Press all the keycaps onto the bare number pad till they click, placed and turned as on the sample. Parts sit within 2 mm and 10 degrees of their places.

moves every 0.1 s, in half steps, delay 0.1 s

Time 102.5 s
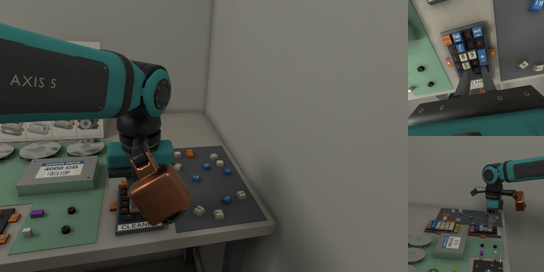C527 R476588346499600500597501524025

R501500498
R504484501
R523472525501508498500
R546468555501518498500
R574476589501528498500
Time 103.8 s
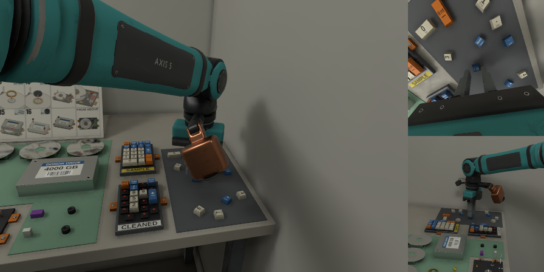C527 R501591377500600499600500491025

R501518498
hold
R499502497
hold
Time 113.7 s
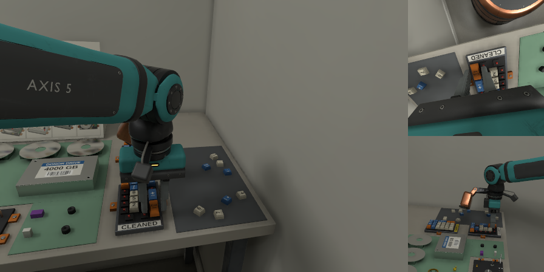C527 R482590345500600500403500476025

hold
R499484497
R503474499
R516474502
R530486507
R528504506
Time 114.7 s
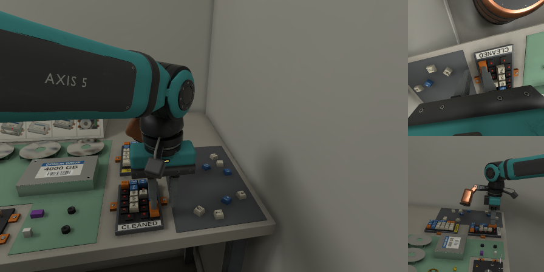C527 R486588346500600500403500476026

R499522497500500500500
hold
hold
R499502497
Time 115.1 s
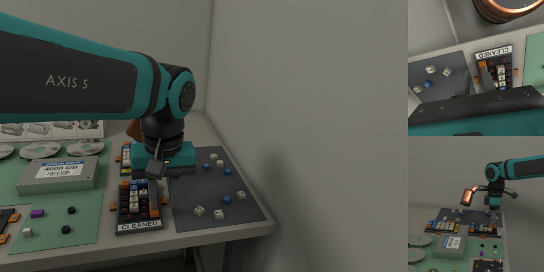C527 R486588346499600500403499476025

R505484498
R536472500
R574468502
R618484503
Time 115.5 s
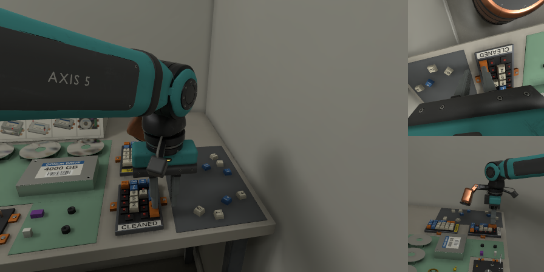C527 R487587346499600500403499476025

R641506505
R625524503
R589534503
R545536499
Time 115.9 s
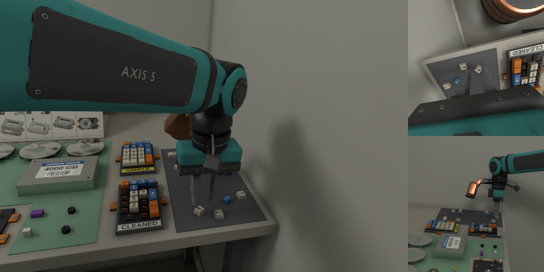C527 R509587347499600500403499476025

R518534498
R503526497
R498518499
hold
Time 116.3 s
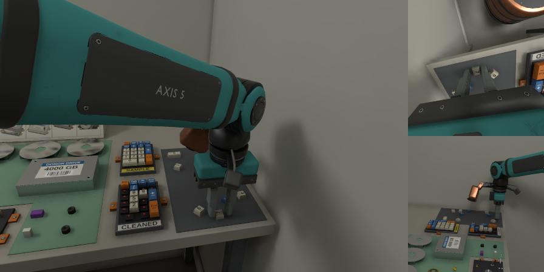C527 R514592347500600500403500476025

R498502499
hold
hold
R498498499500498500475
hold
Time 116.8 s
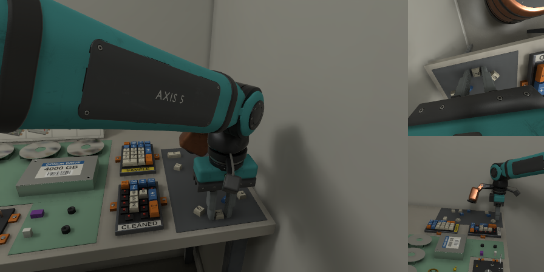C527 R514594347500600500403500476025

hold
hold
R501488498
R501472498
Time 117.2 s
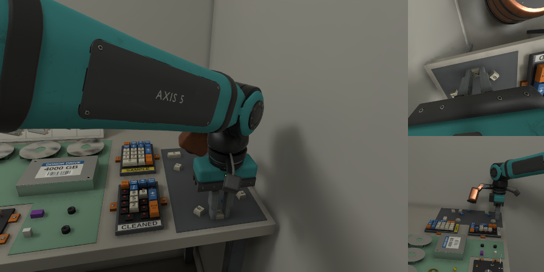C527 R514594347500600500403500475017

R481454499500518500500
R449442505500550500500
R412448508500580500500
R385466511500598500500
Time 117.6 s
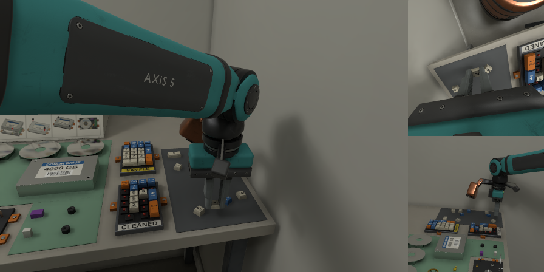C527 R510587348500600500400500492017

R370486512502604501500
R365496514502606501500
R365498514502608501500
R369498514500608500500
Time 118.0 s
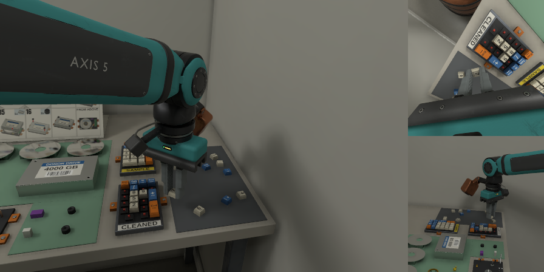C527 R488584350501600500414500551017

R378498513499606502500
R403504509501596503500
R430514506501582503500
R461522503502554501500
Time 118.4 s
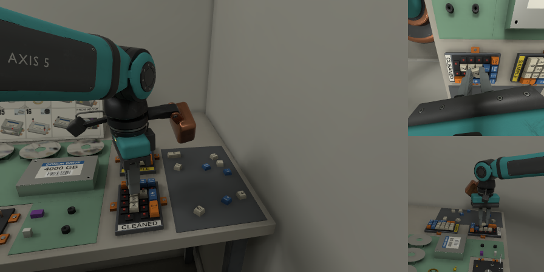C527 R468585353500600500459500591017

R480524501500528500500
R494522498
R499518497
R501510498
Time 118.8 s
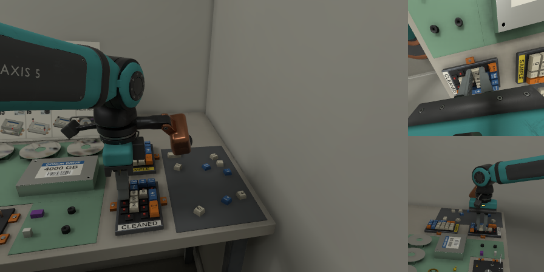C527 R465589353500600500476500597017

hold
hold
R501498498500500500510
R501498498500500500508
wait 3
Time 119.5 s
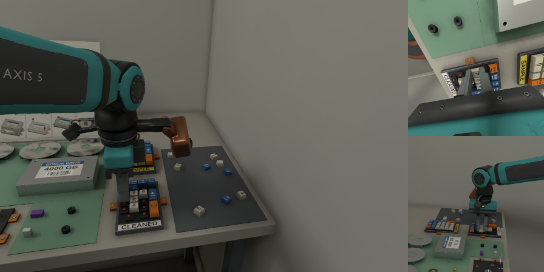C527 R465590353500600500476500597017

hold
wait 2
R499484497
R500474496
R502474482
